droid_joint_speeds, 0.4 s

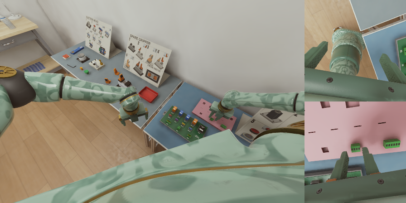R joints 18 77 -64 93 84 -55 86, 267 -494 55, 0 0 -100, -78 -62 0, 30. L joints 86 4 -121 95 -118 70 -105, 348 -8 157, 0 0 -100, 0 -100 0, 110. Torso joints 554. Base. Camera 86 -22 700, 54 -17 -83, -30 -96 0

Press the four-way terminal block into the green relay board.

[-0.01, -0.04, 0.00, -0.08, 0.03, 0.02, 0.13, 0.73, 0.00, 0.00, 0.00, 0.00, 0.00, 0.00, 0.00, 0.00, 0.000, 0.000, 0.000, 0.000]
